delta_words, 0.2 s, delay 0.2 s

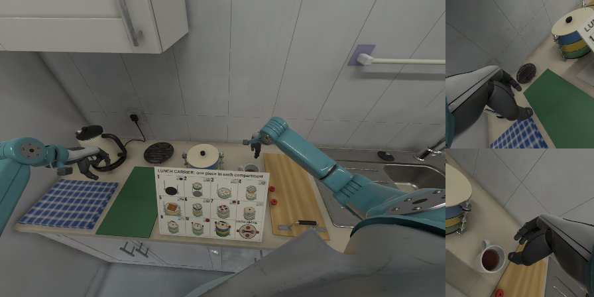R 147 511 492, -1 100 -4, 1 4 100, 31, tips 15 24 125, 24 69 125, 6 70 125. L -442 460 354, 1 100 0, -16 0 -99, 30, tips 15 -16 124, 15 -78 125, 6 -44 74. Base. Head -26 45. Camera 722, 0 70 71, 100 0 0

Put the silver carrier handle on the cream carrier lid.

R right 99 down 9 near 19 tipnear 1 cw 1 open 1t500500500i500500500m500500500 L right 0 tipaway 0 open 1t500500500i500500500m500500500 B500500500 E500500
